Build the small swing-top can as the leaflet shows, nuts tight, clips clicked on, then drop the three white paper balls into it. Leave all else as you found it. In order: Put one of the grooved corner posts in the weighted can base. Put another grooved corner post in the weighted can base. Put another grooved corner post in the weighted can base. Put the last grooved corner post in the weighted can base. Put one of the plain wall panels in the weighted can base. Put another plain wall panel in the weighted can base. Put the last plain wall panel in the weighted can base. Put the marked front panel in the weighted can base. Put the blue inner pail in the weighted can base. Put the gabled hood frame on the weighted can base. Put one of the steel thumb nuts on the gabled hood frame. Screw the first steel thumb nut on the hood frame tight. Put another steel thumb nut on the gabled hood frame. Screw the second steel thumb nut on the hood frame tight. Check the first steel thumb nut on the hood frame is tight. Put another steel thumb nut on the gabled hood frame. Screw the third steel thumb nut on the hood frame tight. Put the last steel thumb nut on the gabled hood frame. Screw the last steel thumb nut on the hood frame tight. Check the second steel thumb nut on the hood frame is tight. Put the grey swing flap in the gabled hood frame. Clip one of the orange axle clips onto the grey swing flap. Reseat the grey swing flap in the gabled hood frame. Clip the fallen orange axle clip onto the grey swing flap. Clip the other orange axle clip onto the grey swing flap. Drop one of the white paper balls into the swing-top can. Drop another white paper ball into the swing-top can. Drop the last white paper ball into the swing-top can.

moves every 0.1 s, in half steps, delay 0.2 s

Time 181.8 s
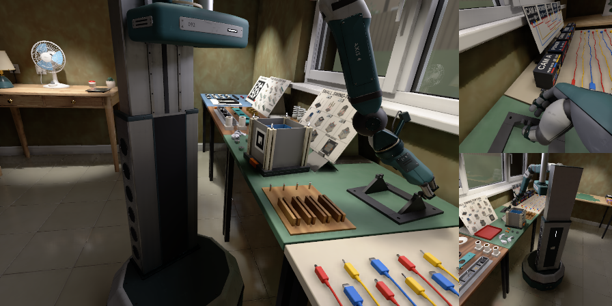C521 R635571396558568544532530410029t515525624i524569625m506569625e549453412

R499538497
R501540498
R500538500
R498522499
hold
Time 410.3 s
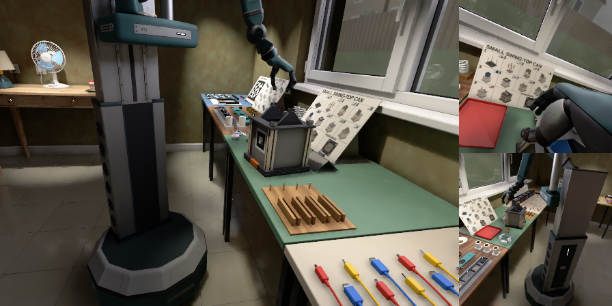C521 R557522512506596528598499480037t515521624i524573626m506573625e491392495

B500500475
R499500497 B500500461
R500500496 B500500450
B500500441
B500500434
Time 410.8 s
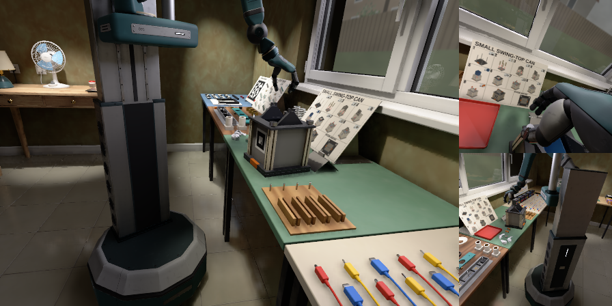C521 R558522505508596527597499475037t515521624i524573626m506573625e491392489

B500500428
B500500425
B500500425
B500500427
B500500432
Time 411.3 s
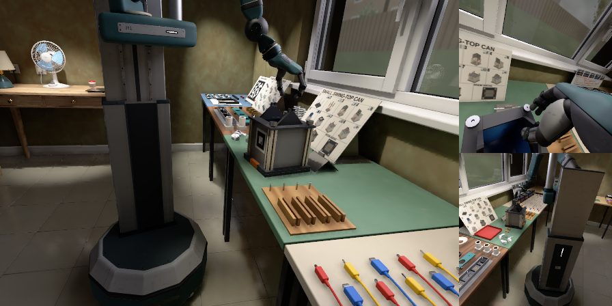C521 R555522465515596524586499449037t515521624i524573626m506573625e487392470

B500500439
B500500448
B501500458
B501500470
R500500500 B500500484
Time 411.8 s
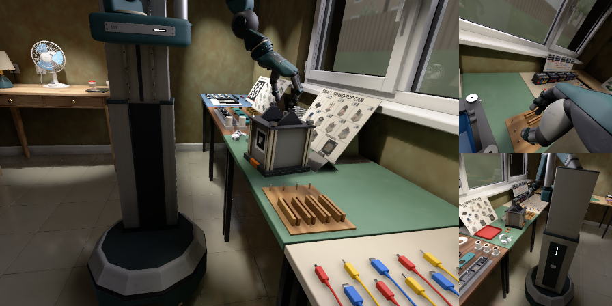C521 R543522431520596520571499430037t515521624i524573626m506573625e478392453

R501500503 B498500495
B493500500
B484500501
B474500501
B466500502
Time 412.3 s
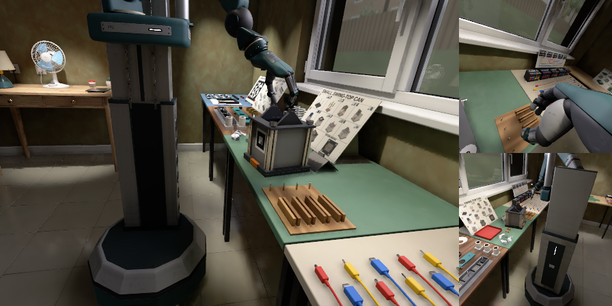C521 R539522425521596519567500426037t515521624i524573626m506573625e475392450

B459500502
B451500501
B445500501
B440500501
B436500500
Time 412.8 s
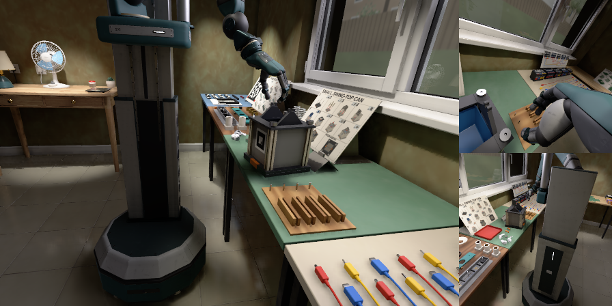C521 R537523445521596519567500426037t515521624i524573626m506573625e473392470

B433500500
B431500500
B431500500
B432500500
B434500500
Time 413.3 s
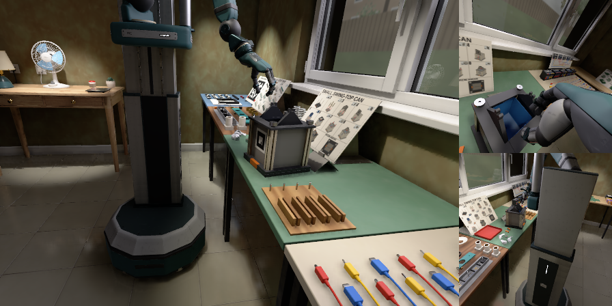C521 R533522480521596519567500426037t515521624i524573626m506573625e470392505

B436500500
B440500500
B446500500
B453500500
B460500500
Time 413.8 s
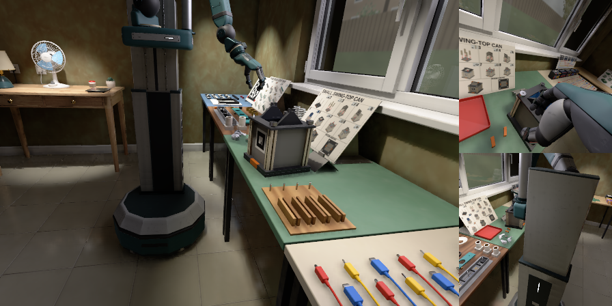C521 R529522516521596519567499426037t515521624i524573626m506573625e466392540

B468500500
B477500500
B486500500
B494500500
hold
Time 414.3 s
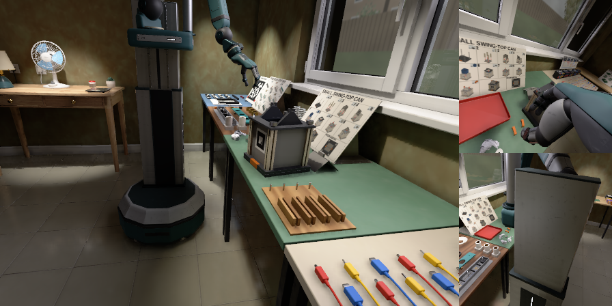C521 R527522536521596518567499426037t515521624i524573626m506573625e463392560

hold
hold
hold
hold
hold
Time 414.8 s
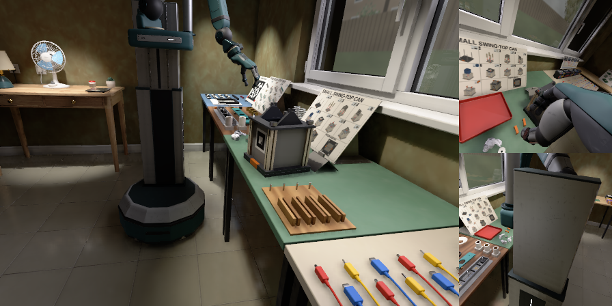C521 R527522537521596519567500426037t515521624i524573626m506573625e463392562

hold
R498524499
R498552499
R499580497
R499598497
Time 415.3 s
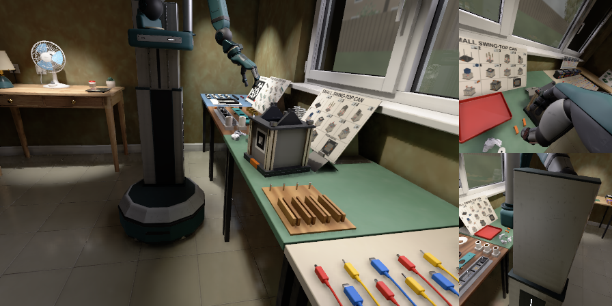C521 R527524537521596519567499426037t515521624i524573626m506573625e464393561

R497606498
R497606498
R497606498
R497606498
R497606498
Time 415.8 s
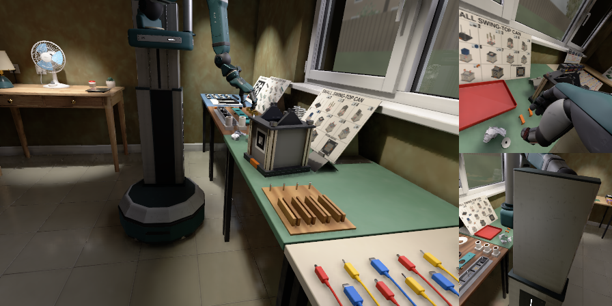C521 R527550537521596519567500426037t515521624i524573626m506573625e474416556

R497600498
R497576498499502497500
R497546498
R497520498
hold
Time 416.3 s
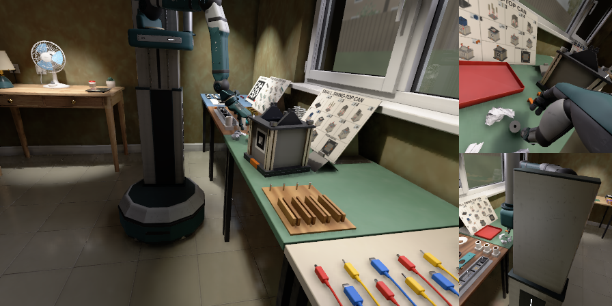C521 R526577536521596519567499426037t515521624i524573626m506573625e478441554

hold
hold
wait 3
R518518513503498499500
R530536524
R521538519503498499500
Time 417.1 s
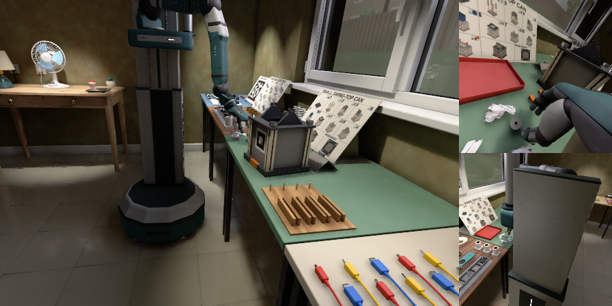C521 R526580536522596518566499425037t515521624i524573626m506573625e478444554

R508532507
R500528500
R498526499
R500516500
hold
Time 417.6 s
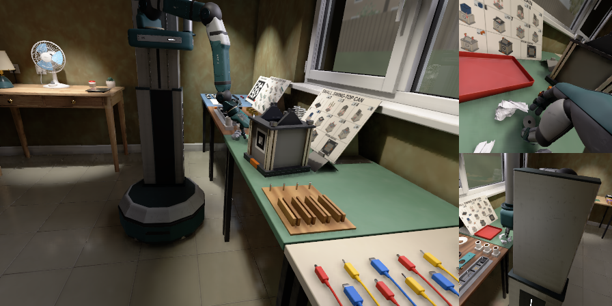C521 R530588540522595520568500426037t515521624i524573626m506573625e478454557

R497506501
Rt500506500i500494499m500497501
Rt500510500i500494500m500491501
Rt500507500
Ri500496500m500496501
